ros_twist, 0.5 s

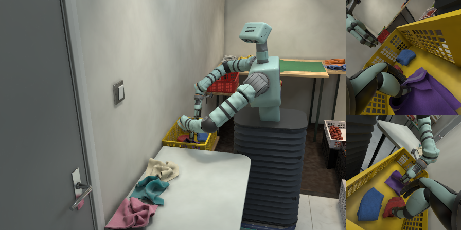R 440 -115 173, -1 -10 -100, 11 99 -10, 35, tips 13 16 105, 18 63 105, 3 63 105. L 451 48 66, -1 -4 -100, 0 100 -4, 4, tips 13 -31 105, 18 -47 105, 4 -48 106. Base. Camera -24 1922 997, 28 -89 -36, -96 -29 -3

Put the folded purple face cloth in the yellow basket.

right_twist: {linear: {x: 0.000, y: 0.000, z: 0.000}, angular: {x: 0.00, y: 0.00, z: 0.00}}
right_gripper: {position: 0.035}
right_thumb: {thumb_x: 0.000, thumb_y: 0.000, thumb_z: 0.000}
right_index: {index_x: 0.000, index_y: 0.000, index_z: 0.000}
right_middle: {middle_x: 0.000, middle_y: 0.000, middle_z: 0.000}
left_twist: {linear: {x: -0.001, y: -0.018, z: -0.020}, angular: {x: 0.00, y: 0.00, z: 0.00}}
left_gripper: {position: 0.000}
left_thumb: {thumb_x: 0.000, thumb_y: 0.000, thumb_z: 0.000}
left_index: {index_x: 0.000, index_y: 0.000, index_z: 0.000}
left_middle: {middle_x: 0.000, middle_y: 0.000, middle_z: 0.000}
cmd_vel: {linear: {x: 0.000, y: 0.000}, angular: {z: 0.000}}
